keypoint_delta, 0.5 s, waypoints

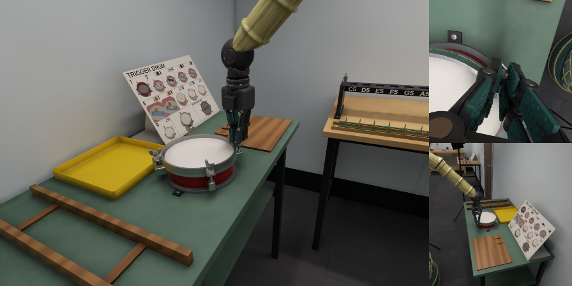R 54 326 710, 0 100 -1, 79 0 -61, 9. Base. Camera 417, -3 44 90, 100 6 0

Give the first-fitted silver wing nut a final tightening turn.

R499500500513500500490500501 B500500500
